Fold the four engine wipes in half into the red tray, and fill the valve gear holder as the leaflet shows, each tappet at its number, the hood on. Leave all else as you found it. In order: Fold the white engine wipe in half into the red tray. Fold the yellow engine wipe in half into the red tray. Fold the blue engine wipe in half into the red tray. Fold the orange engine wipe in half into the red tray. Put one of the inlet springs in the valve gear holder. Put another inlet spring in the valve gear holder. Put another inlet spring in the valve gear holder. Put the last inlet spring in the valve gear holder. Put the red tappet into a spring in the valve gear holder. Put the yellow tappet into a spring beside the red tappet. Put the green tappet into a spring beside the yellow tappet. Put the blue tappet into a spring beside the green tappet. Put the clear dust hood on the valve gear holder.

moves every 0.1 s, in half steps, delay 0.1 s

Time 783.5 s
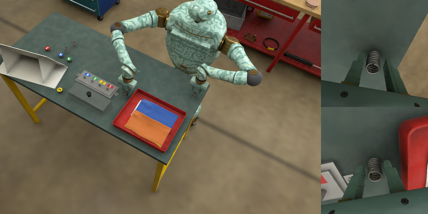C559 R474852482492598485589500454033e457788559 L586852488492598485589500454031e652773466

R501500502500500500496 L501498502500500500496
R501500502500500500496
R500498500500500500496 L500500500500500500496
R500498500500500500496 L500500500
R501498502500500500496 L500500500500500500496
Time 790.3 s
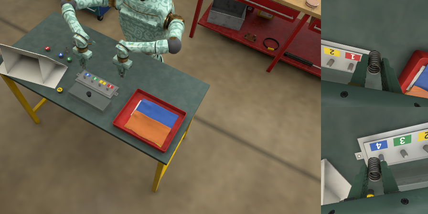C559 R404832518492599485589500454023e378776592 L463832505493599486589500454023e539764509

R504504489 L452504475
R504506489 L456504475496500502500
R503508487 L458506474
R502508486 L463506474
R500510487 L464508473
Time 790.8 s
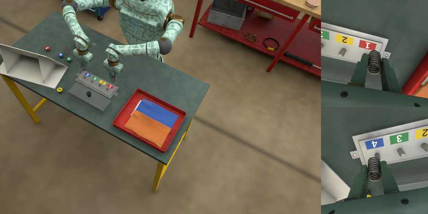C559 R404833515492599485589500454023e380777590 L450833498493599485589500454023e526768510

R497512486 L469512473
R497516486 L474514475
R497518486 L482516478
R495516489 L492518484
R496510496498500501500 L498510492
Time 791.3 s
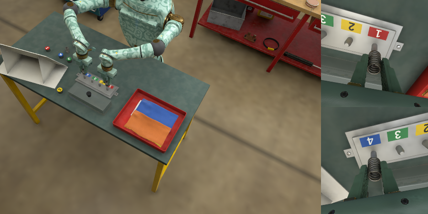C559 R404838511492599485589500454023e382780586 L442837491492599485589500454023e517774512

hold
L501498502
hold
R500500500 L500502500
R500504500 L498508501
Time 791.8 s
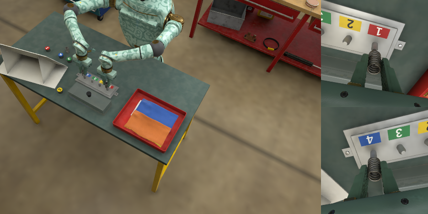C559 R403839510492598484589500454023e382781586 L441838490492598485589500454023e517776512

R500510500 L497514504
R500512500 L499516503
R501512502 L500514500
R501512502 L500514500
R501514502 L500516500
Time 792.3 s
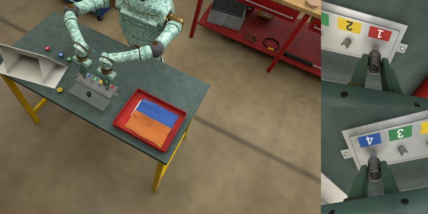C559 R403842510492598484589500454023e382783586 L441842490492599485589500454023e516778512

R500516500 L499518498
R500514500 L501514497
R500512500 L501512497
R501512502 L499514498
R500510500 L499512498
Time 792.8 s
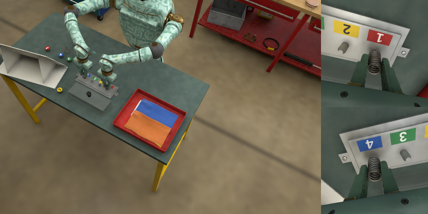C559 R403846510492598484589500454023e382785586 L441846490492599485589500454023e516780512

R500508500 L501506497
L501504497
R500502500
hold
R500500500
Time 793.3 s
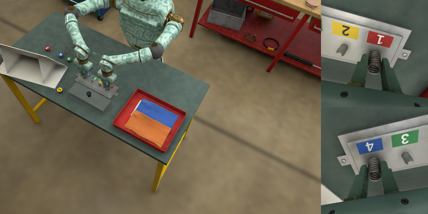C559 R403848510492598484589500454023e382786586 L441847491492598485589500454023e516781512

hold
hold
R500502500
hold
R500504500
R500506500
hold
hold
R500502500 L501502497
R500500500500500500512 L501500497500500500512
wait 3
L499496503
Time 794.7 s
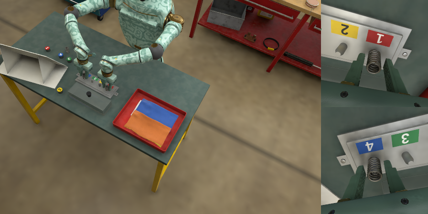C559 R403848510492598484589500454035e382786586 L441848490492599485589500454035e516781512

R501494502 L500494500
R500488500 L500488500
R500480500 L501480502
R503476501 L501476502
R501470502 L500470500
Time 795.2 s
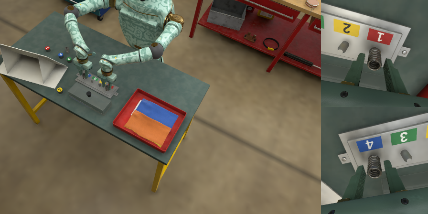C559 R403846510492598484589500454035e382785586 L441845490492598485589500454035e516780512

R500468500 L500466500
R500478500 L501478502
L501492502
hold
hold
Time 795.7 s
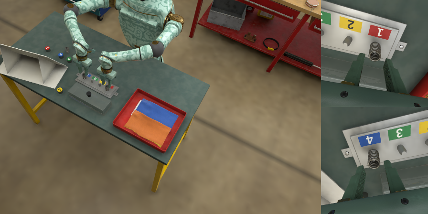C559 R403840510492598484589500454035e382782586 L441839490492598485589500454035e516777512

R501486502 L501488502
R501474502 L501476502
R498470505 L505470502
R495474516500500500503 L512472505500500500503
R486478534 L529476513
